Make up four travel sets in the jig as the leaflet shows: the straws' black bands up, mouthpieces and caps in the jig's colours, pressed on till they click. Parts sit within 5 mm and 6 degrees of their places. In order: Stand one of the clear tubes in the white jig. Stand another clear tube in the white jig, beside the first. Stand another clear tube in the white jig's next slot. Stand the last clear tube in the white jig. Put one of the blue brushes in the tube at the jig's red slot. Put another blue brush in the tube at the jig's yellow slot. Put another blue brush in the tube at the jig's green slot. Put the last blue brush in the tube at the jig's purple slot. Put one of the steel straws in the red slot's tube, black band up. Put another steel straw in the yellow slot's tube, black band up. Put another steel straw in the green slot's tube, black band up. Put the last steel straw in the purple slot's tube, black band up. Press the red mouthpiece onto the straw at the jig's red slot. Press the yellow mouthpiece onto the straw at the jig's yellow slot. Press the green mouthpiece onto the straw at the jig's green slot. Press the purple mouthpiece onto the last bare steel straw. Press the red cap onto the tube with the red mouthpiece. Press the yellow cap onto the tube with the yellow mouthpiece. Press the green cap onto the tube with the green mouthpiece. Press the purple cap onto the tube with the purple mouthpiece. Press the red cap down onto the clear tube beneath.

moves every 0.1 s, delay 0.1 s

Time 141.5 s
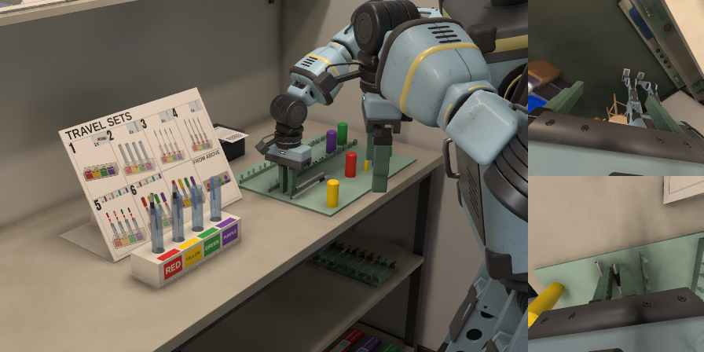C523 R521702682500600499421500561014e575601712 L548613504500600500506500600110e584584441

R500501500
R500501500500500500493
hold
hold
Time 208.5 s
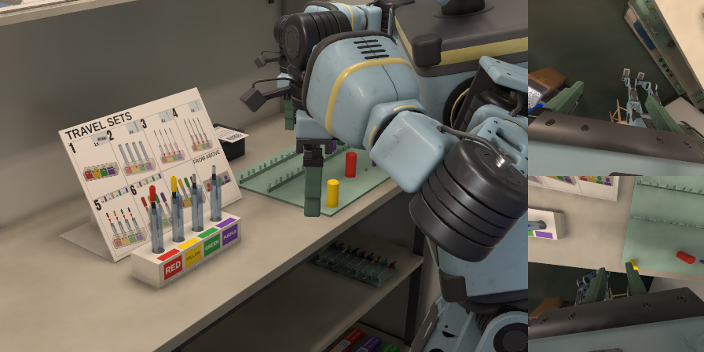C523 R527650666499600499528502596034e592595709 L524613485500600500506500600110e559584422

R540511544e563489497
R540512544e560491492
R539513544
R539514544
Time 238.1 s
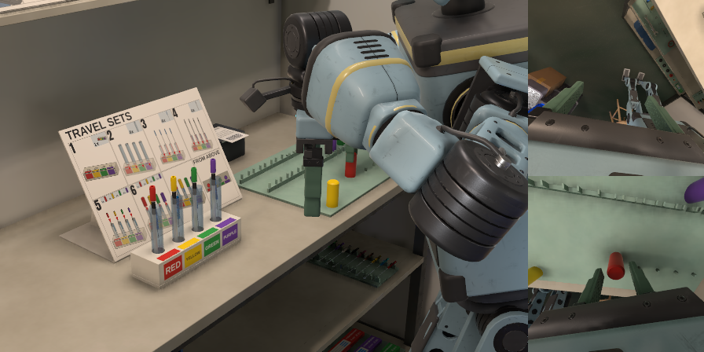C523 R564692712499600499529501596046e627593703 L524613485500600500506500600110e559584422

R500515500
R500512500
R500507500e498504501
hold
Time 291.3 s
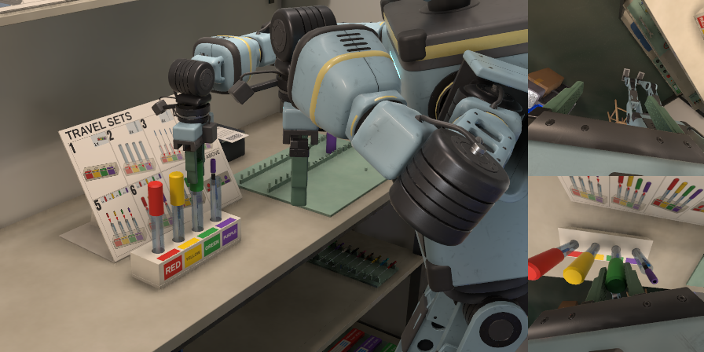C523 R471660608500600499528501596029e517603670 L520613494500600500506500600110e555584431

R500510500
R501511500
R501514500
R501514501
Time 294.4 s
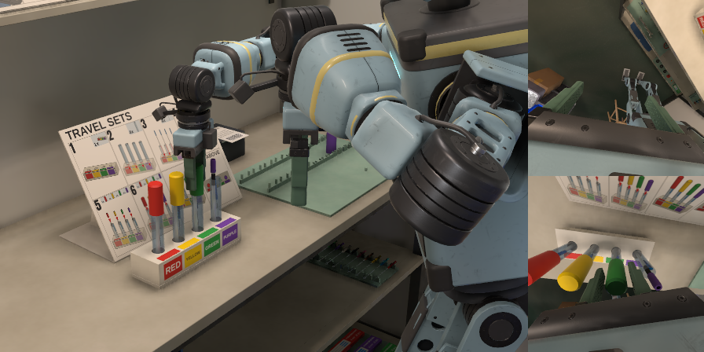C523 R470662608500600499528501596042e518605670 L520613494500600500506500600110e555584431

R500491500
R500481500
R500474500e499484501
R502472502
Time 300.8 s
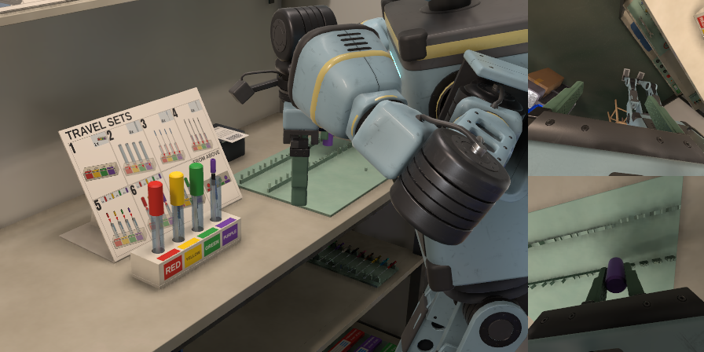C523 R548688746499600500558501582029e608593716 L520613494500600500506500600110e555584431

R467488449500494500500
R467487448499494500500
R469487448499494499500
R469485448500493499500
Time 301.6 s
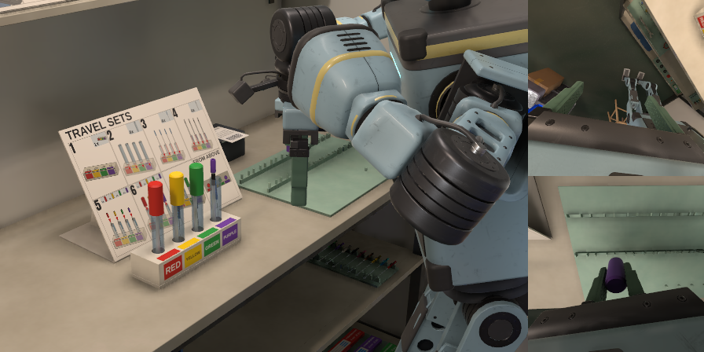C523 R521674700502600501539498592029e591596717 L519613494500600500506500600110e555584431

R471482449501494497500
R471481448501494497500e451503493
R472481449501495497500e448500489
R472480449501496497500e448499485
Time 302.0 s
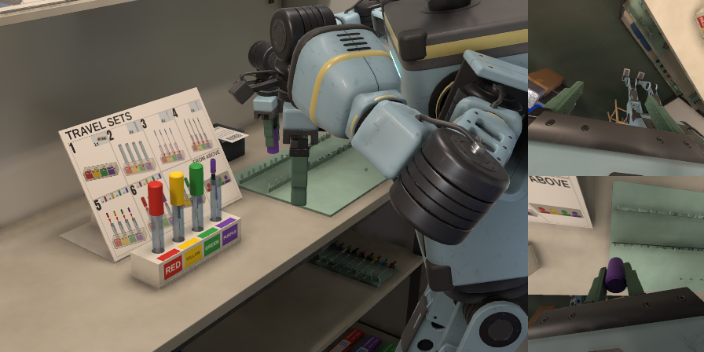C523 R508666677507600504531495595029e570598714 L519613494500600500506500600110e555584431

R472480449501497497500e447498480
R472479449501499497500
R473480448501500497500
R473478449501500498500
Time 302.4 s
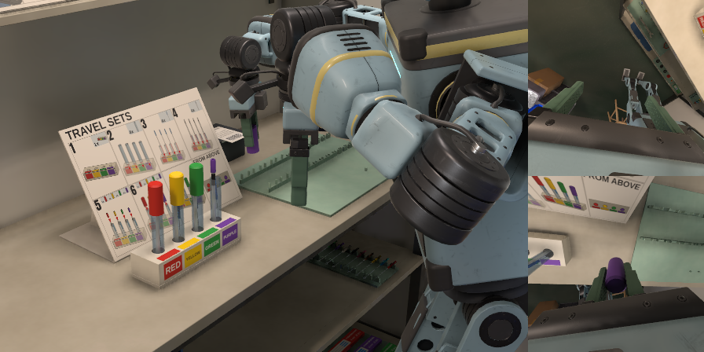C523 R496656654512599506528491595029e546597703 L519613494500600500506500600110e555584431

R473478449501499498500
R473479449501500498500e456490459
R474480449501500498500e460488456
R476483452501500498500
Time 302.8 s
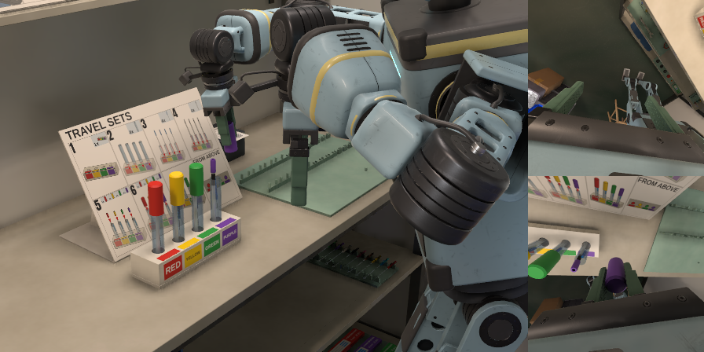C523 R484646631515599508528488595029e527593685 L519613494500600500506500600110e555584431

R481490462
R488497475
R494499489
R499500498
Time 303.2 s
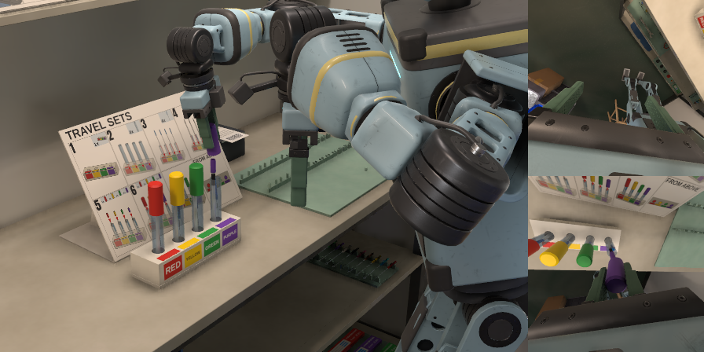C523 R478644619516598509528487595029e519592674 L519613493500600500506500600110e555584431

hold
R500501500
hold
hold
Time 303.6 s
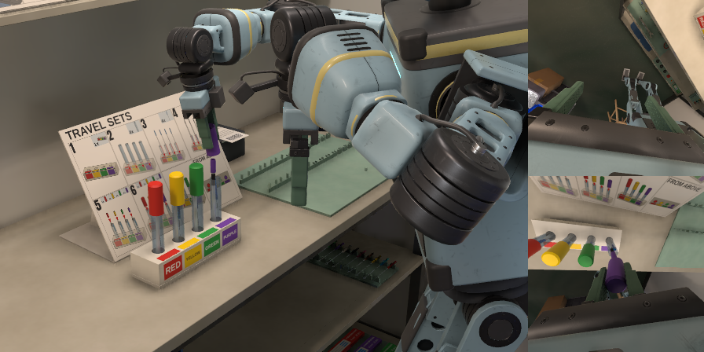C523 R478644619516598508528488595029e519592674 L519613494500600500506500600110e555584431

hold
R500507500
R500515500
R500520500
R500521500
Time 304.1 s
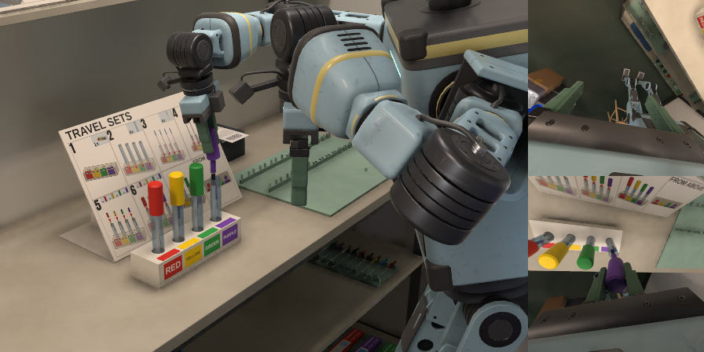C523 R478648619516598508528487595029e519595674 L520613494500600500506500600110e555584431

R500520500
R500517500499500500500
R500512500
R500507501
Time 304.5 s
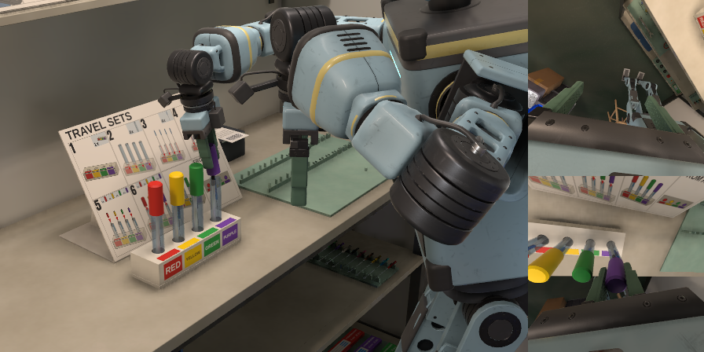C523 R478656619516598508528488595029e519599674 L519613494500600500506500600110e555584431

R500503500
R500502500
R501502500
R502501501e500497501
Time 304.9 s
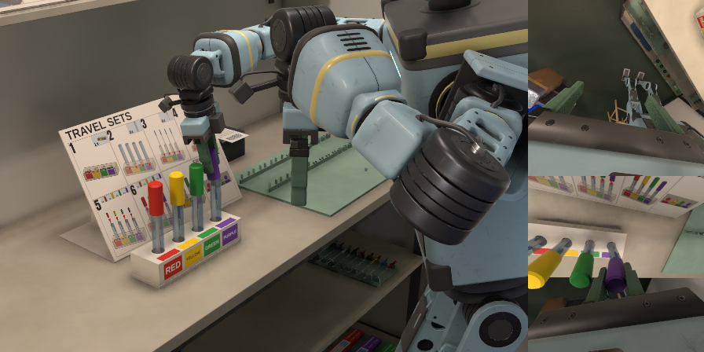C523 R478658619516598507528488595029e519599674 L520613494500600500506500600110e555584431

R502500502
R502500501499500502500
R502500501498500504500
R502501501497500506500
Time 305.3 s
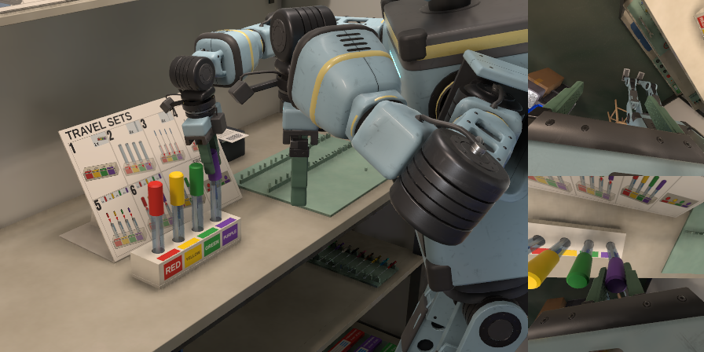C523 R479658620514599507528490596029e520599676 L519613494500600500506500600110e555584431

R502501501496500506500
R501501501497500506500
R500501500497500506500
R500502499497500505500
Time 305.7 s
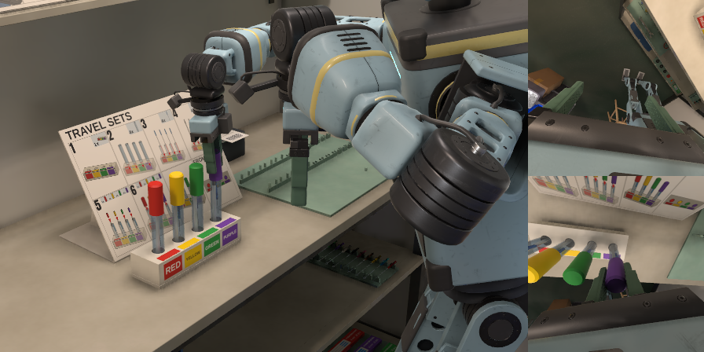C523 R480659620505600502528497596029e524599681 L520613494500600500506500600110e555584431

R500501499498500503500
R500501500499500502500
hold
R500501500500500501500
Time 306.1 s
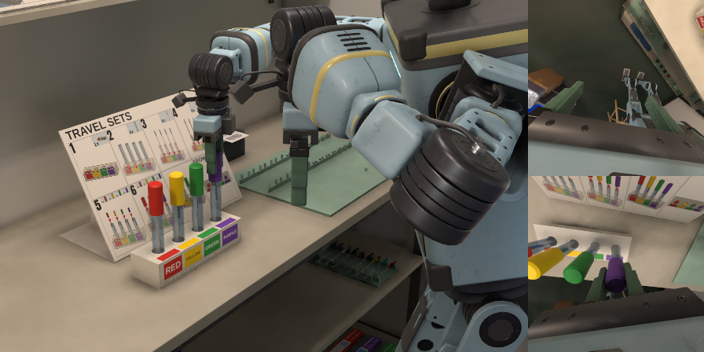C523 R480659620500600499528501596029e525600683 L519613494500600500506500600110e555584431

R500500500
hold
hold
hold
R500504500
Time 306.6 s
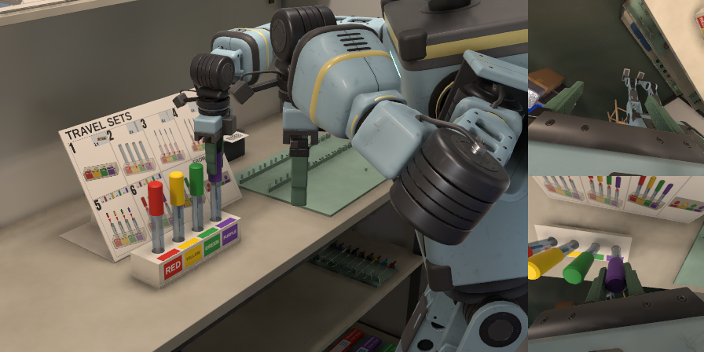C523 R480659620499600499528501596029e525600683 L519613494500600500506500600110e555584431

R500507500
R500510500
R500510500
R500511500
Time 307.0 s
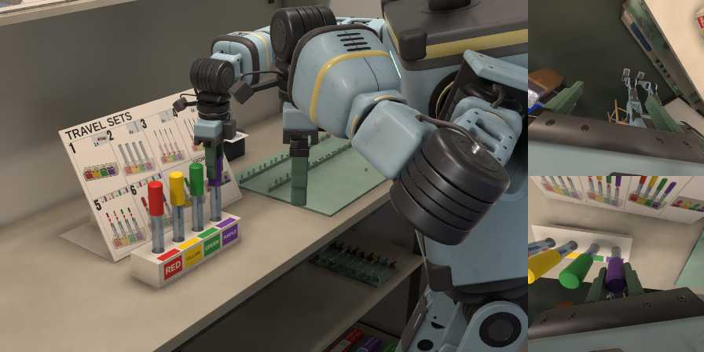C523 R480662620499600499528501596029e525601683 L520613494500600500506500600110e555584431

R501514501
R501514501
hold
hold
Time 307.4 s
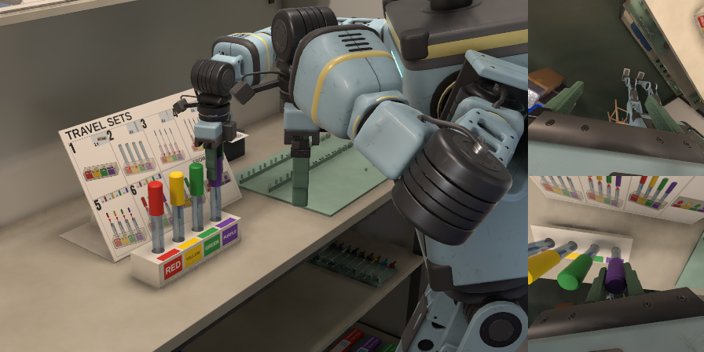C523 R480663620499600500528501596029e525601682 L520613493500600500506500600110e555584431

hold
R501508501
R501505501
R500501500
R500498500
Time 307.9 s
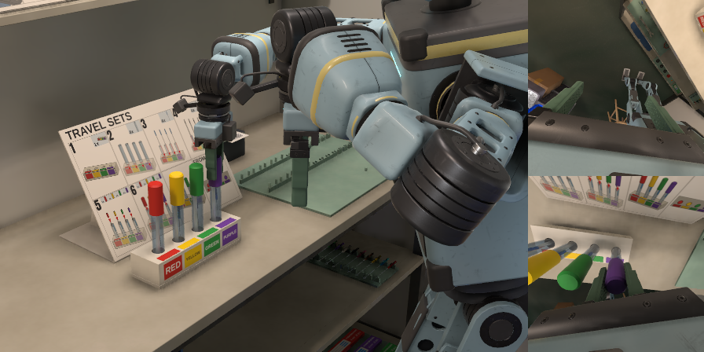C523 R480662620499600499528501596029e525602683 L520613494500600500506500600110e555584431

R501495500
R501494500
R500497500
R500499500
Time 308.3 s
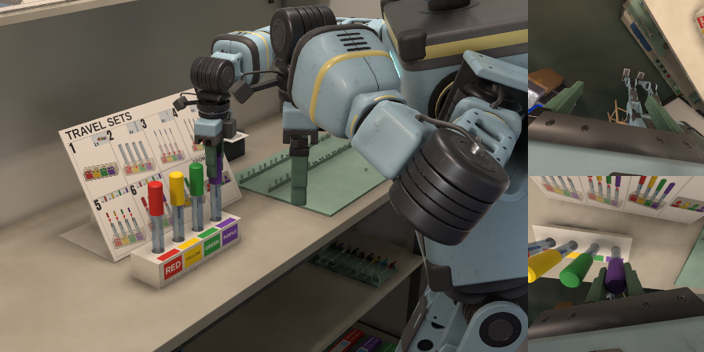C523 R480661620499600499528501596029e525601683 L520613494500600500506500600110e555584431

hold
hold
hold
R500502500
R499504500
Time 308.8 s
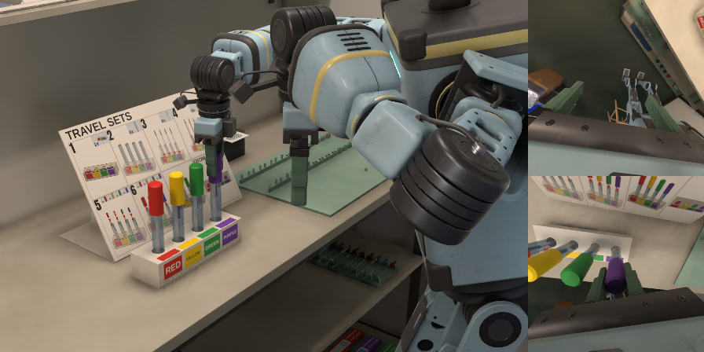C523 R480661620499600499528501596029e525601683 L520613494500600500506500600110e555584431

R499505500
R500505500500500500513e499499499
R500503500
hold
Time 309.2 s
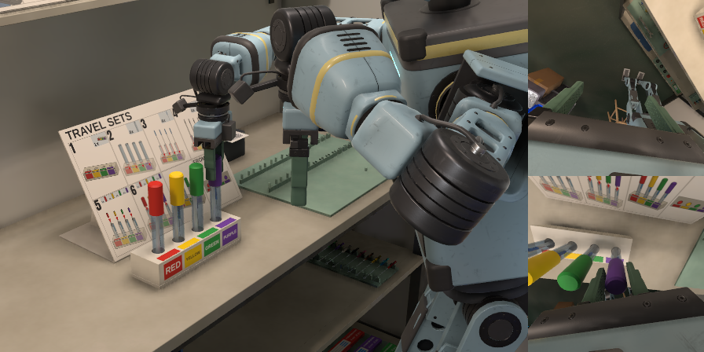C523 R480663620499600499528501596042e525601683 L519613494500600500506500600110e555584431

hold
hold
hold
hold
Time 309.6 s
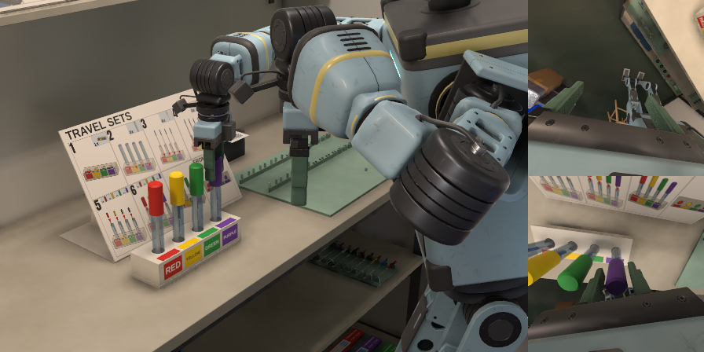C523 R479662620499600499528501596042e525601683 L519613494500600500506500600110e555584431

R507501495
R514501490
R520501488
R524501490
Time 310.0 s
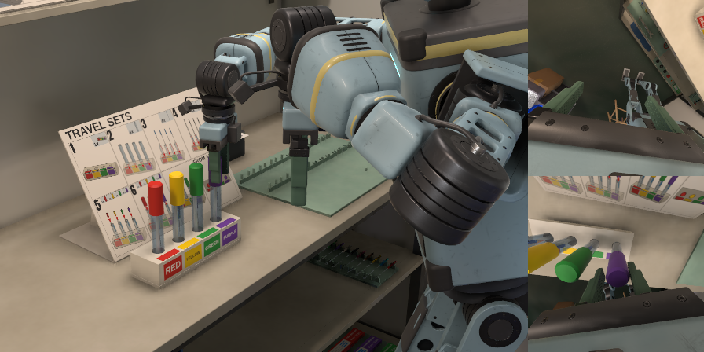C523 R485663617499600499528501596042e525601683 L519613494500600500506500600110e555584431

R525505504
R524509520
R524511528
R524511531e526500527
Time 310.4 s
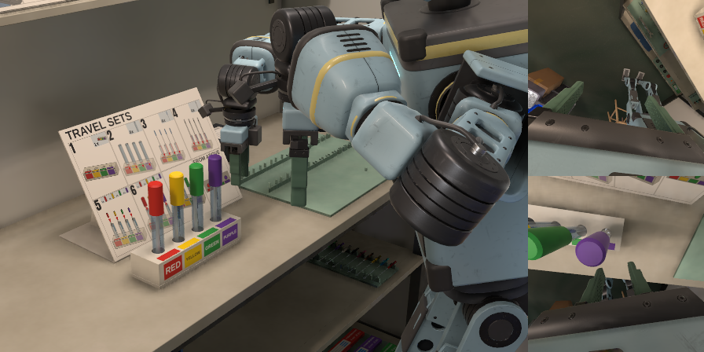C523 R496666623499600499528501596042e532603691 L519613494500600500506500600110e555584431

R524511532e529499527
R523510530e529500524
R519509525
R514507518
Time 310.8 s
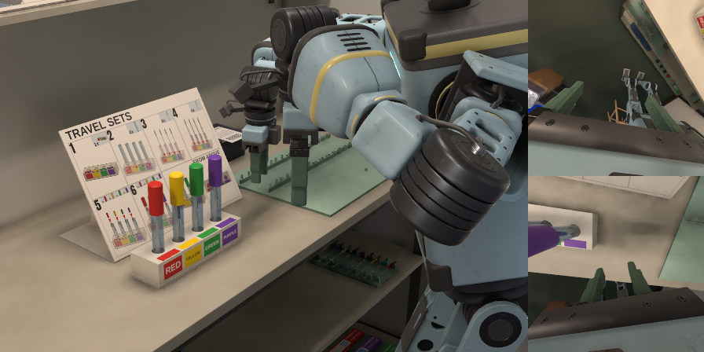C523 R505670635499600499528501596042e542603700 L520613494500600500506500600110e555584431

R507503509
hold
hold
R500500500
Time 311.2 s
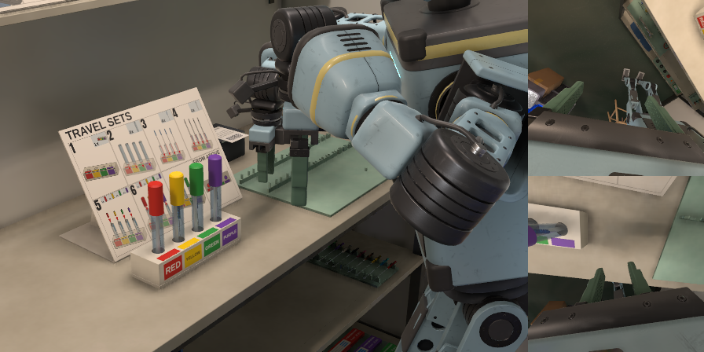C523 R507672638499600499528501596042e547603703 L519613494500600500506500600110e555584430

hold
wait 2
R495498493
R490495485
R484492478
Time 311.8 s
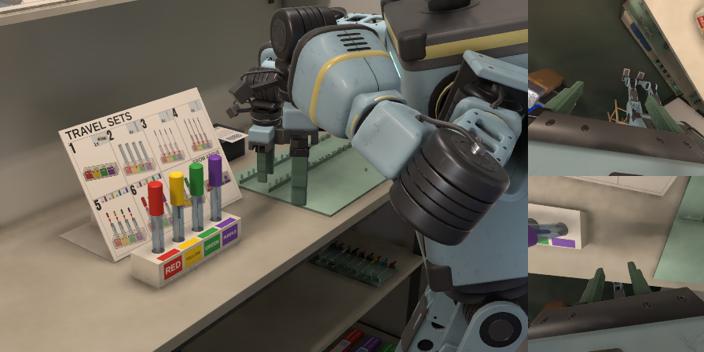C523 R506671636500600499528501596042e544603701 L520613494500600500506500600110e555584431

R479490472
R478490468
R478490469
R478489470e474495473
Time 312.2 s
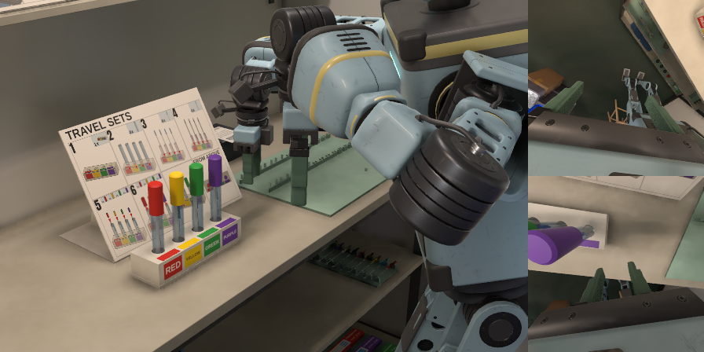C523 R497667624500600499528501596042e531603690 L519613494500600500506500600110e555584431

R479490473e478494474
R480494484e486496482
R481497498
R482499508
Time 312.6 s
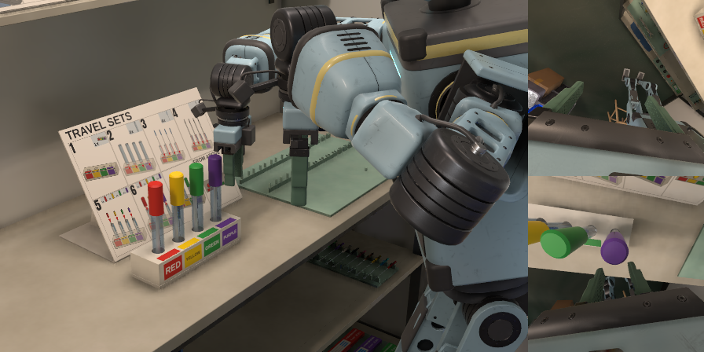C523 R488663615500600500528500596042e525601682 L519613493500600500506500600110e555584431

R483499512
R485500512
R487501509
R492500505
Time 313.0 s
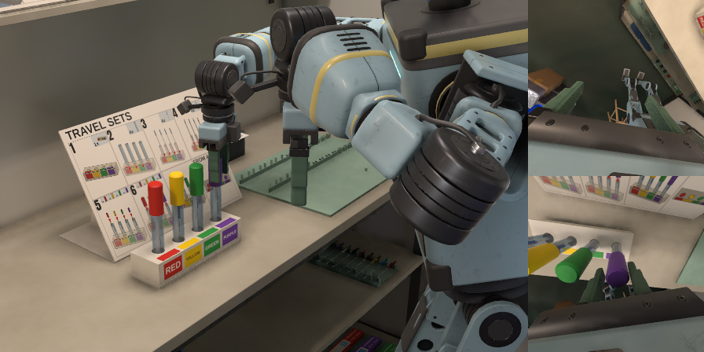C523 R481663619500600499528501596042e525601683 L519613494500600500506500600110e555584431

hold
hold
R500500501500500500460
R500500500500500500460
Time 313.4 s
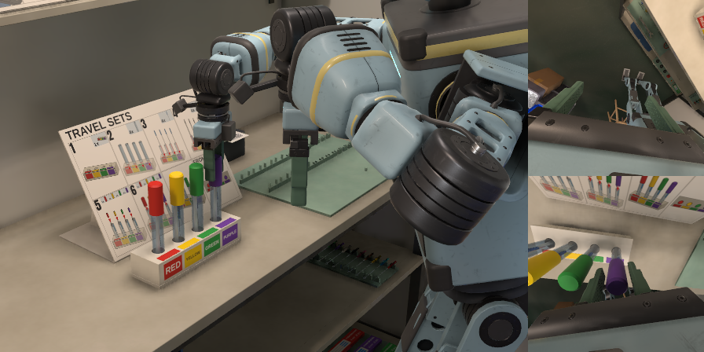C523 R479662620500600499528501596042e525601683 L520613494500600500506500600110e555584431

R500500500500500500464
hold
hold
hold
R500494500
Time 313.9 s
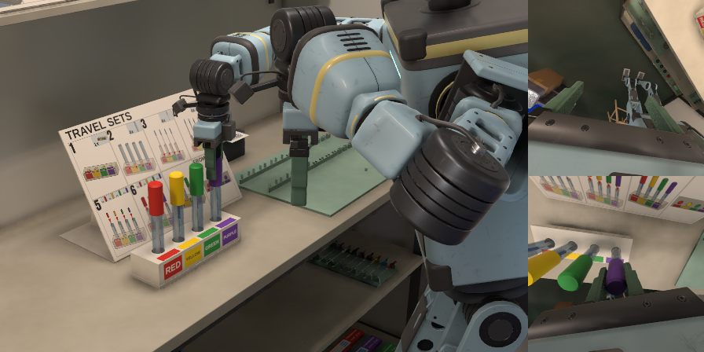C523 R479662620500600499528501596029e525601683 L519613494500600500506500600110e555584431

R500487500
R499482500
R500482500
R500483500
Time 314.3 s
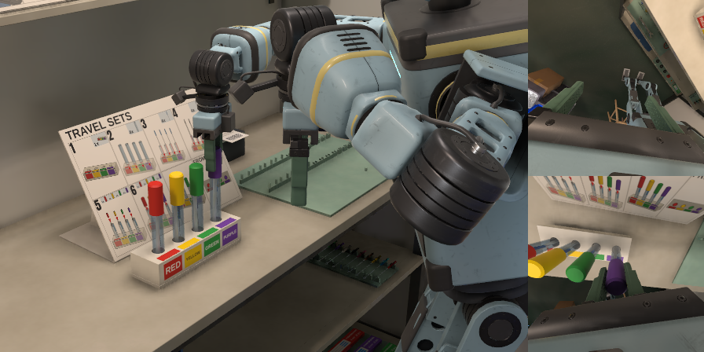C523 R479656620499600499528501596029e525598683 L520613494500600500506500600110e555584431

R500485500
R501491500500500501500
R503497499501500502500
R505500499501500503500
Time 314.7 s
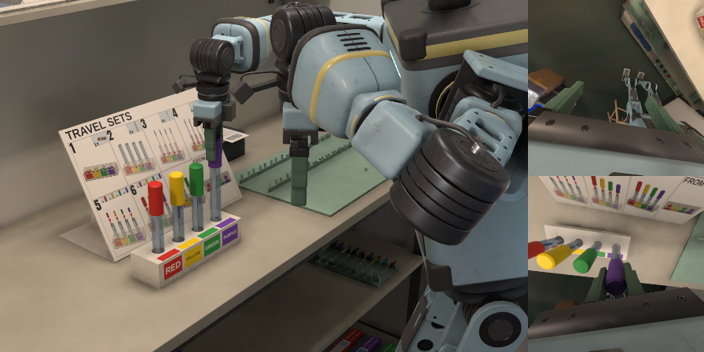C523 R480652620498600500528501596029e525596683 L519613494500600500506500600110e555584431

R506500498501500505500
R507500498502500505500e503496504
R507500498502500505500e502495503
R505500498501500504500
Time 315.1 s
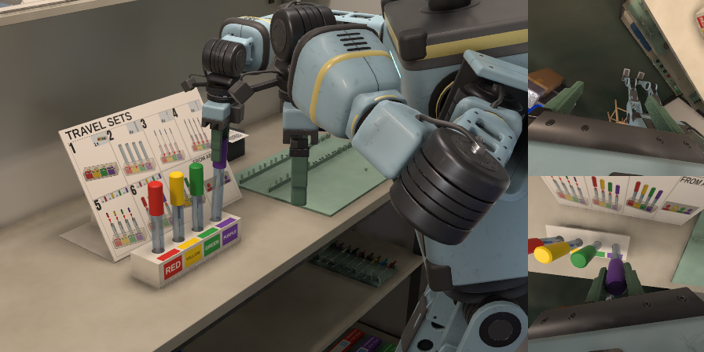C523 R483652619490600502528501596029e526595685 L520613494500600500506500600110e555584431

R504501499501500503500
hold
hold
hold
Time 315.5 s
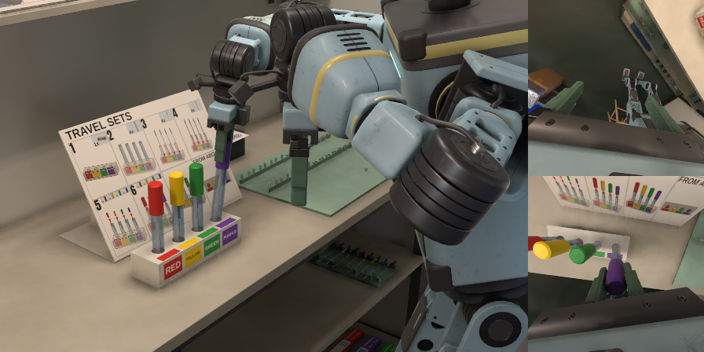C523 R484652619488599503528501596029e527595685 L520613494500600500506500600110e555584431

hold
hold
R499500500499500499500
R497500501499500498500
R495499502499500497500
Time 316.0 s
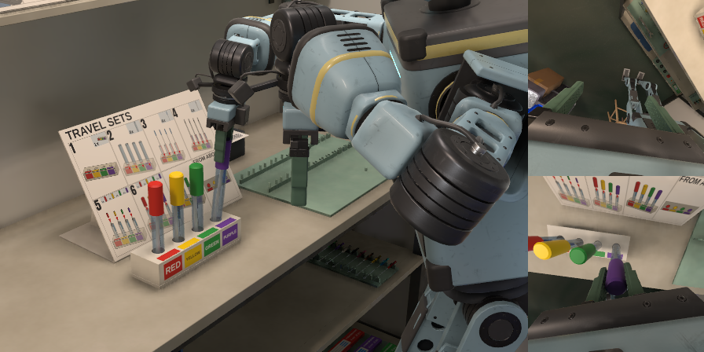C523 R483652619489599502528501596029e527595685 L520613494500600500506500600110e555584431

R495499501499500496500
R496500501499500496500
R497500501499500497500
R497499501499500498500
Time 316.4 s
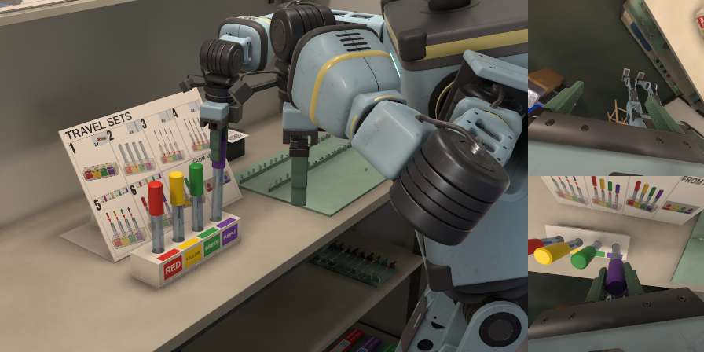C523 R481652620495600500528501596029e526596684 L519613494500600500506500600110e555584431

R497499501
R498500501499500499500
R499500501499500499500
R498500501500500499500
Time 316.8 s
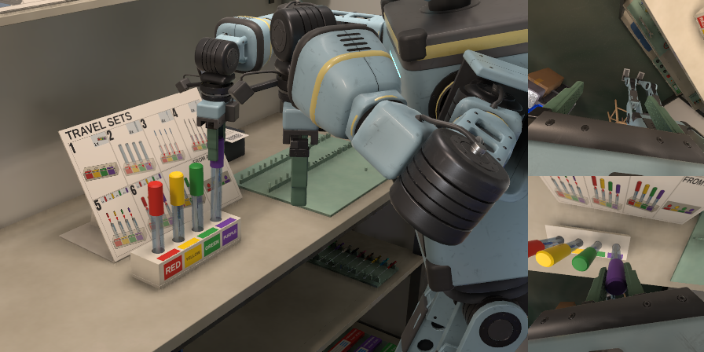C523 R481652620497600499528502596029e526596684 L519613494500600500506500600110e555584431

R498500501500500499500
hold
R499500501499500499500
hold
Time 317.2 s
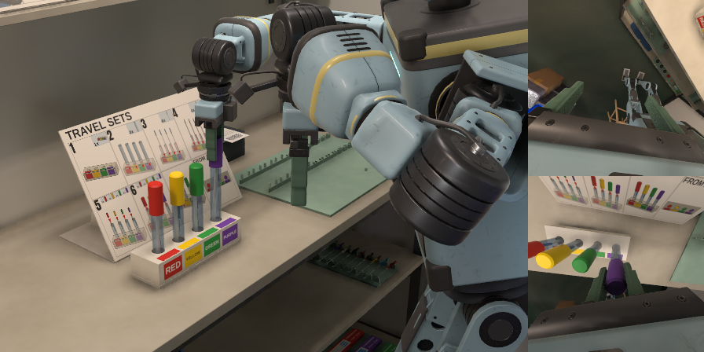C523 R480652621498600498528502596029e526596684 L519613494500600500506500600110e555584431

R499499500500500499500
hold
hold
R499500499501500499500
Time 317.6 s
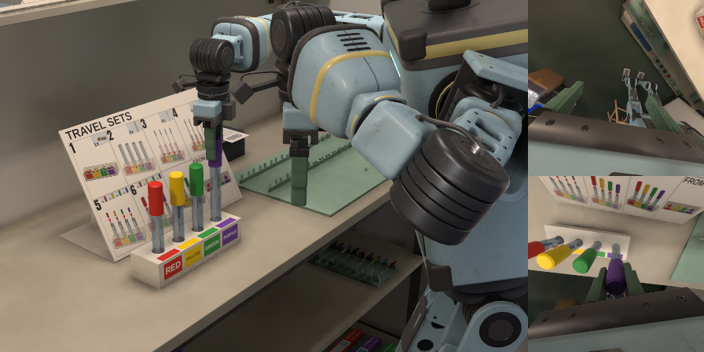C523 R480651620499600498528502596029e525596684 L519613494500600500506500600110e555584431

hold
hold
hold
hold
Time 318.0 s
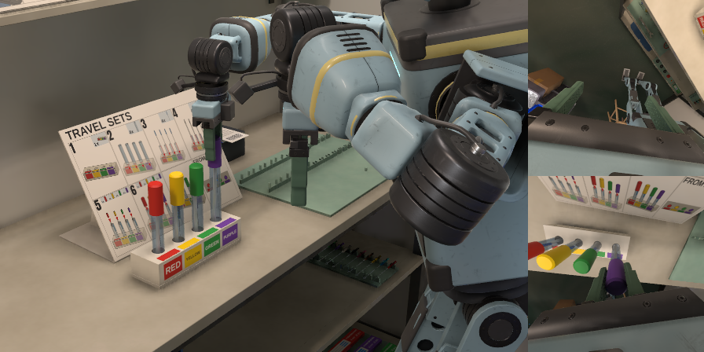C523 R479651620500600499528501596029e525596683 L519613494500600500506500600110e555584431

hold
hold
hold
hold
